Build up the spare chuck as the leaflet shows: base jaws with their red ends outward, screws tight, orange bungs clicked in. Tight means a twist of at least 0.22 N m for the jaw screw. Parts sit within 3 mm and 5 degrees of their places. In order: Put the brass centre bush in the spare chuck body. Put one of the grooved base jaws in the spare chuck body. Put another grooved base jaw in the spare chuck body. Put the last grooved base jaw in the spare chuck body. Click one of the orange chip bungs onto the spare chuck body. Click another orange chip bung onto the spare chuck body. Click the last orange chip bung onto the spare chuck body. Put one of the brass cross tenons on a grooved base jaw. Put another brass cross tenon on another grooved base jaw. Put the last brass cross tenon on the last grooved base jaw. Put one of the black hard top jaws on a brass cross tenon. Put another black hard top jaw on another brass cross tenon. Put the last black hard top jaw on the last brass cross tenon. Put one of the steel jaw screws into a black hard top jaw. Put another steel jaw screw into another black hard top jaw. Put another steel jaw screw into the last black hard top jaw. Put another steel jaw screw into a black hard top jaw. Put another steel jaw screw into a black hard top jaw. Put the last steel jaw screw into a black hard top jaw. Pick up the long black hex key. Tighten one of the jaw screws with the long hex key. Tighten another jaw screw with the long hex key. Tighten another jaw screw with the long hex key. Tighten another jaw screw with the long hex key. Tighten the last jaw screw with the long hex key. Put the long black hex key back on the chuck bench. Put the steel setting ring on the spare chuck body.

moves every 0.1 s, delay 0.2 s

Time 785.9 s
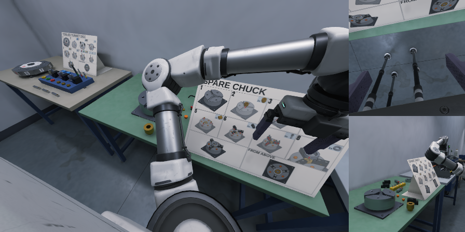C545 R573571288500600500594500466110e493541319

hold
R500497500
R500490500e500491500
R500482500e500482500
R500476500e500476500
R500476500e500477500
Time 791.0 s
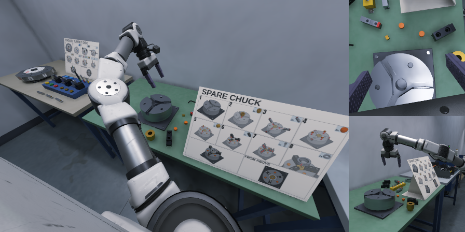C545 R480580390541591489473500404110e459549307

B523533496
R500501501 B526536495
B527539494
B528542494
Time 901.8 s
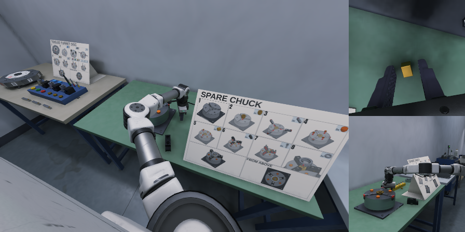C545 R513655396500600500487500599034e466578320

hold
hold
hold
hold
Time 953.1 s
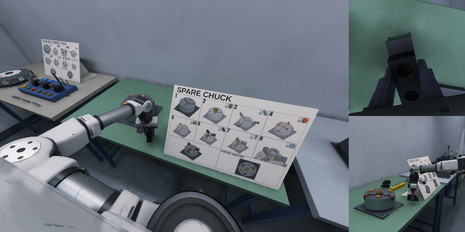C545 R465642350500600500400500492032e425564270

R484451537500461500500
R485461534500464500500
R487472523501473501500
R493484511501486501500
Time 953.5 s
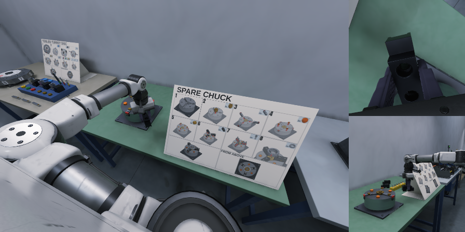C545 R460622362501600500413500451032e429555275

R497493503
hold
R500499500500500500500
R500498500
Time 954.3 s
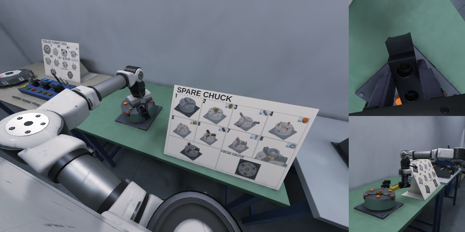C545 R457617366500600500423500436032e432552278

B524530501
B528535501
B531538500
B533541500
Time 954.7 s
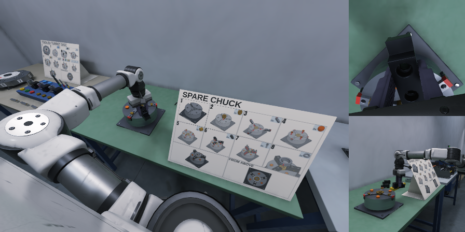C545 R457617366500600500423500436032e433552277

B534542500
B535542501
B534541501
B531539501
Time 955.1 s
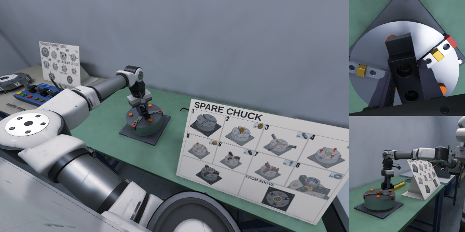C545 R457617366500600500423500436032e434552276

B528535500
B524530500
B520524500
B514517500
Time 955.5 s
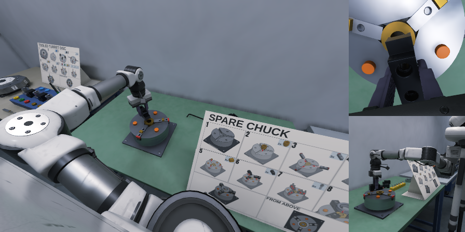C545 R457617366500600500423500436032e433552277

B508510500
hold
hold
hold
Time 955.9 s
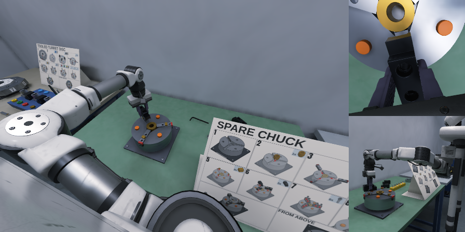C545 R457617366500600500423500436032e432552278

hold
hold
R500501500
R499504500
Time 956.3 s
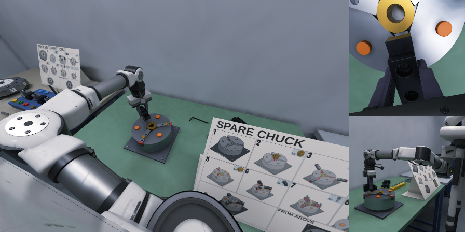C545 R457617366500600500423500436032e432552278

R499506501
R499505501
R500502500500499500500
hold
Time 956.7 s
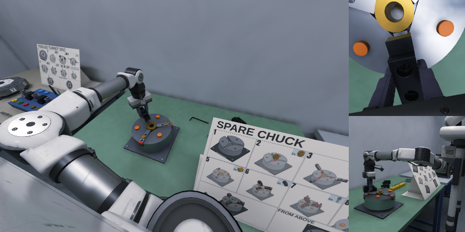C545 R457620366500600500423500436032e432553279

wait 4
R500497499
hold
hold
R500497500
hold
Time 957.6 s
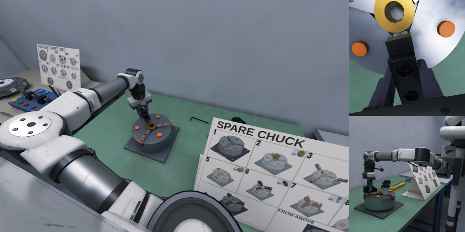C545 R457620366500600500424500435032e432553279

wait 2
R500499500
R500501500500501500500
R501503500
R501504500
R500505499
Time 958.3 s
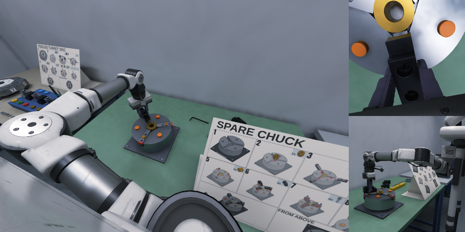C545 R457621366500600500423500436032e432554279

hold
hold
hold
R500500500
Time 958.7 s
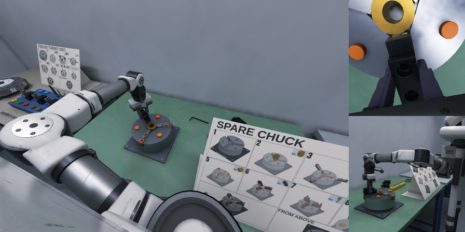C545 R457623366500600500423500436032e432555279

R500503500
R500505500
R500504500
R501502500
hold
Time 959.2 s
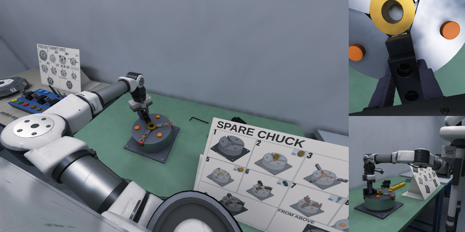C545 R457625366500600500423500436032e431555279

hold
R500498500
hold
R500497500
hold
hold
R500500500500500500515
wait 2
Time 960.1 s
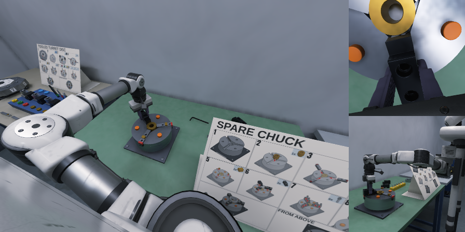C545 R457625366500600500423500436032e431556279

hold
R500500499
hold
hold
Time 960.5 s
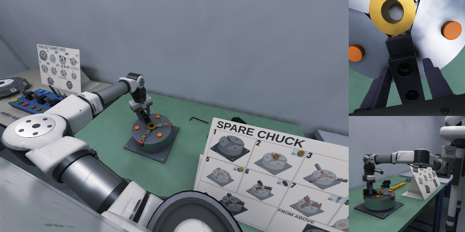C545 R457625367500600500423500436047e431556280

hold
R500494500
R501487500
R504475500500503500500
R510469501500508500500
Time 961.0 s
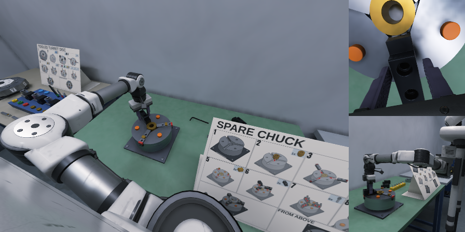C545 R457624366500600500423500436047e431555279

R526473502500521500500
R543483502500534500525
R556495503500545500500
R562503503500551500500
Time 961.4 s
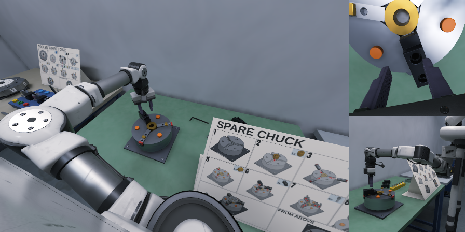C545 R464613367500600500412500453047e433551280

R565509502499553500500
R565512502500554500500
R564515502500554500500
R564517501500553500500
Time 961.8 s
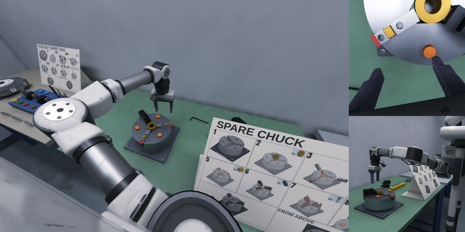C545 R490614368500600500403500523072e439553290

R564519501500553500500
R563520501500553499500
R563520501500553499500
R563520501500553500500
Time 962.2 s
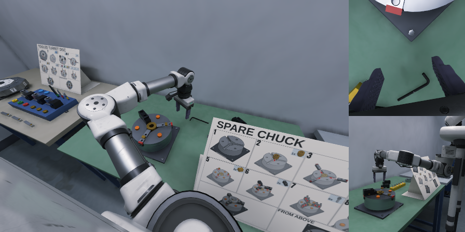C545 R516622369499600500447500584072e449559304

R563520500500553500500
R563519500500553499500
R563517500500554499500
R564516500500554500500
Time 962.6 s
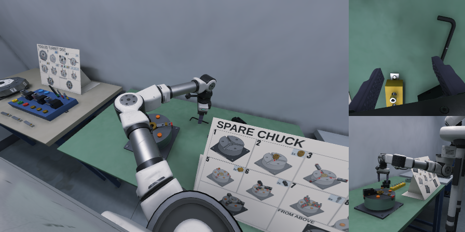C545 R542630369500600499519501598072e464567318

R564513500501553500500
R560511500501550499500
R547507500500539499500
R532504500500527500500
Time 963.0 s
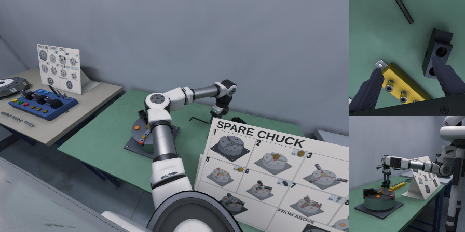C545 R569636369499600500582501557072e485573327

R516501500501514500500
hold
hold
hold
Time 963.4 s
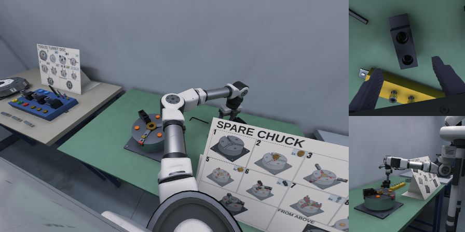C545 R580638369499600500596501527072e499575330

R499504506500500499480
R498509512
R496515515500501500500
R497518513
